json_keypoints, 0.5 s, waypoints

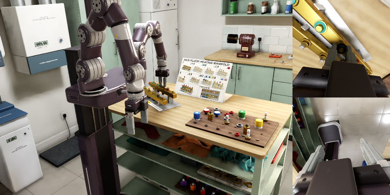R 329 -248 269, 0 0 -100, 0 -100 0, 94. L 4 636 116, 0 0 -100, 99 12 0, 24. Base. Camera 842 -1028 759, -48 80 -37, 87 49 -6
{"right": {"points": [329.5, -247.9, 388.7, 329.4, -190.9, 268.6, 329.4, -304.9, 268.7]}, "left": {"points": [4.5, 635.3, 236.0, 25.9, 638.1, 116.0, -17.7, 633.0, 116.1]}, "base": [0.0, 0.0, 0.000]}

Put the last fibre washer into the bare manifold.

{"right": {"points": [329.8, -248.6, 388.6, 329.5, -191.5, 268.6, 329.5, -305.5, 268.5]}, "left": {"points": [4.4, 634.9, 230.0, 14.1, 636.6, 110.0, -5.8, 634.6, 110.1]}, "base": [-0.1, 0.3, -0.001]}
